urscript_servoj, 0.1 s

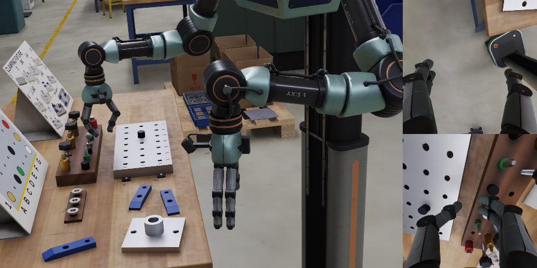R joints 7 24 85 24 -93 -4, 453 -391 69, -1 1 -100, 100 4 -1, 29, tips 0 -23 145, 12 22 147, -12 22 147. L joints -9 39 116 40 -102 74, 372 371 161, 0 0 -100, -54 -84 0, 126, tips 0 75 145, 12 -74 147, -12 -74 147. Torso joints 943. Base. Camera 761 1272 692, -33 -87 -37, -92 38 -6
servoj([0.1282, 0.4214, 1.4786, 0.4245, -1.6218, -0.0733]) # right
rq_move(197) # right
set_thumb([0.000, -0.023, 0.145]) # right
set_index([0.012, 0.022, 0.147]) # right
set_middle([-0.012, 0.022, 0.147]) # right
servoj([-0.1484, 0.6880, 2.0283, 0.6908, -1.7760, 1.2840]) # left
rq_move(0) # left
set_thumb([0.000, 0.075, 0.145]) # left
set_index([0.012, -0.074, 0.147]) # left
set_middle([-0.012, -0.074, 0.147]) # left
set_torso([0.943])
set_base([0.000, 0.000, 0.0000])

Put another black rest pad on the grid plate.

servoj([0.2572, 0.3318, 1.2977, 0.3191, -1.5699, 0.0154]) # right
rq_move(198) # right
set_thumb([0.000, -0.024, 0.145]) # right
servoj([-0.1509, 0.6904, 2.0307, 0.6932, -1.7745, 1.2862]) # left
set_base([0.000, 0.000, -0.0001])
